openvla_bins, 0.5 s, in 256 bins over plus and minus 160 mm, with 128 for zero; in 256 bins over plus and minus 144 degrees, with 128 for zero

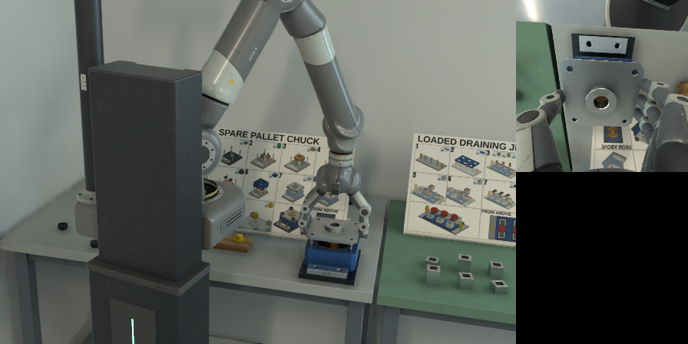R 197 140 1745, -4 94 34, -97 -12 20, 124, tips 0 -76 176, 30 72 178, 0 71 178, -30 71 178. Base. Camera 1575, 3 -94 -34

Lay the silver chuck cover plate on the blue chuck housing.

127 141 134 128 128 128 183 128 128 128 128 128 128 128 128 128 128 128 128 128 128 128
